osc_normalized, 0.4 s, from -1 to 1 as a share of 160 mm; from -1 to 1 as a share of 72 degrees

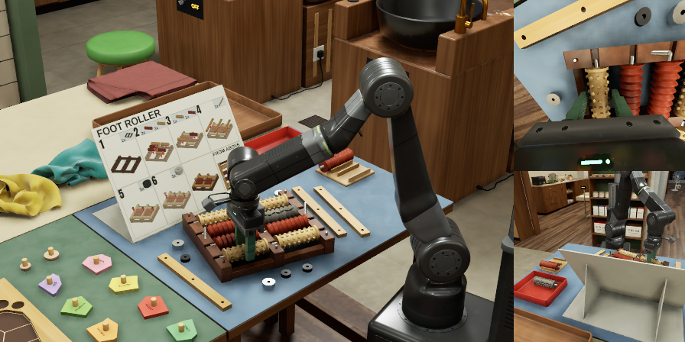R 453 221 46, 0 0 -100, 87 -49 0, 46. Base. Camera -529 1541 1168, 51 -71 -48, -81 -58 -1

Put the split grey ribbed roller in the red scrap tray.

[0.007, 0.002, 0.215, 0.000, 0.000, 0.000, 0.17, 0.000, 0.000, 0.000]
